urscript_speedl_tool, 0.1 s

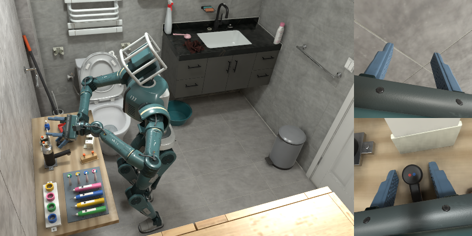R -572 1474 1411, -64 68 -36, -49 -1 87, 49. L -483 1068 1124, -100 -4 -5, -2 -55 83, 60. Base. Camera 1492, 6 65 76, 100 -9 0

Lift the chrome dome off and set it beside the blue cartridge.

speedl(in_tool([0.004, 0.002, -0.003, 0.00, 0.00, 0.00]), a=5) # right
rq_move(125) # right
speedl(in_tool([-0.123, -0.133, 0.030, 0.49, -0.38, 0.29]), a=5) # left
rq_move(115) # left
set_base([0.000, 0.000, 0.00])
